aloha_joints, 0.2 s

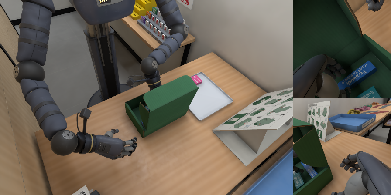R joints 37 34 -30 62 98 -69 -18, 579 -199 111, -35 63 -69, 88 48 0, 64, tips 15 7 124, 21 87 126, 4 86 125, -13 87 121, -28 89 109. L joints 37 16 -68 94 1 -77 68, 526 -1 45, 8 0 -100, -100 2 -8, 35, tips 15 -22 124, 21 -72 125, 4 -72 125, -13 -72 122, -27 -74 109. Torso joints 780. Base. Camera 856 -309 734, -50 36 -79, 54 84 4
[0.639, 0.272, -1.194, 1.636, 0.026, -1.338, 1.188, 0.36, 0.015, -0.022, 0.124, 0.021, -0.072, 0.125, 0.004, -0.072, 0.125, -0.013, -0.072, 0.122, -0.027, -0.074, 0.109, 0.639, 0.590, -0.521, 1.087, 1.707, -1.199, -0.322, 0.67, 0.015, 0.007, 0.124, 0.021, 0.087, 0.126, 0.004, 0.086, 0.125, -0.013, 0.087, 0.121, -0.028, 0.089, 0.109, 0.780, 0.000, 0.000, 0.000]

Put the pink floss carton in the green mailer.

[0.670, 0.292, -1.176, 1.770, 0.070, -1.473, 1.178, 0.40, 0.015, -0.018, 0.124, 0.021, -0.076, 0.125, 0.004, -0.076, 0.125, -0.013, -0.076, 0.122, -0.027, -0.078, 0.109, 0.639, 0.590, -0.521, 1.088, 1.707, -1.199, -0.322, 0.67, 0.015, 0.008, 0.124, 0.021, 0.086, 0.126, 0.004, 0.086, 0.125, -0.013, 0.087, 0.121, -0.028, 0.089, 0.109, 0.779, 0.000, 0.000, 0.000]
